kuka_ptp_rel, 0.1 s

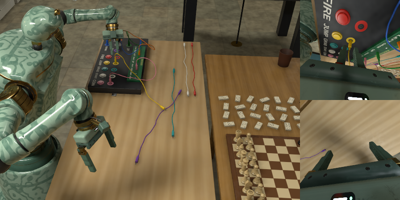R joints 135 82 -88 115 -137 128 -173, 488 -443 993, 32 -13 -94, -38 -92 -1, 110. L joints 127 108 -103 109 148 -106 -40, 383 465 851, 12 -48 -87, 97 23 1, 20. Torso joints 155. Base. Camera 693 -1248 1840, -5 80 -60, 100 7 1

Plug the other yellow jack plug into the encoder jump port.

R: PTP_REL {A1 0.03, A2 0.00, A3 0.01, A4 0.03, A5 -0.02, A6 0.06, A7 -0.01}
L: PTP_REL {A1 -0.82, A2 -2.73, A3 3.98, A4 0.48, A5 2.34, A6 -5.49, A7 2.35}
L: GRIP(60.1)
